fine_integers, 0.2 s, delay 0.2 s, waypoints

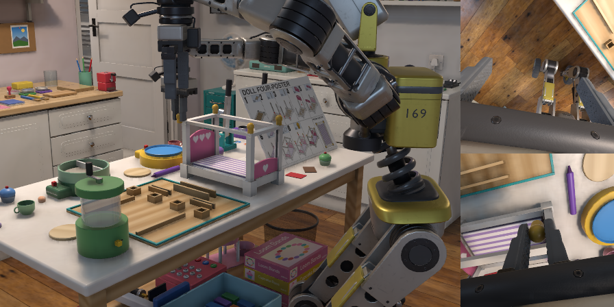R 550 -326 209, 0 0 -100, 84 -55 0, 20. L 427 283 400, 0 0 -100, 0 -100 0, 110. Base. Camera 199 1369 580, 11 -96 -27, -99 -11 0
54996,-32560,20910,27611,14968,53,1954,42665,28265,40023,31407,3,4,11000,0,0,0

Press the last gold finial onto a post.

54077,-37051,22813,27620,14889,-39,40,42678,28265,40008,31410,5,3,11000,-51,3,-4
